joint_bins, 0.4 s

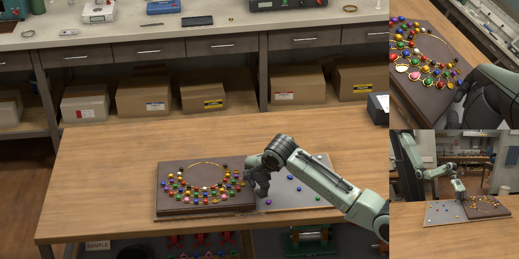R joints -32 17 96 -21 -82 33, 616 264 44, 0 0 -100, 100 -7 0, 8, tips 22 37 129, 24 76 131, 8 52 89, -13 48 80. Torso joints 699. Camera -637 890 1216, 78 -28 -56, -38 -92 -7

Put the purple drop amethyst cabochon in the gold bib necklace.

134 107 147 144 138 102 20 128 128 128 128 128 128 128 128 128 128 128 128 128
